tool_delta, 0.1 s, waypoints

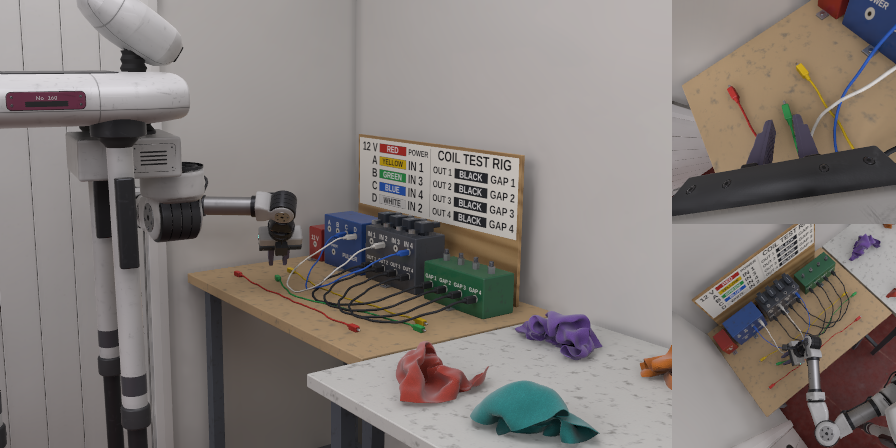R -157 550 2320, -11 77 63, 99 0 17, 26. Base. Camera 617, 0 19 98, 100 0 0

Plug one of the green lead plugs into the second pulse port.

R501503530499500501500 B501500500
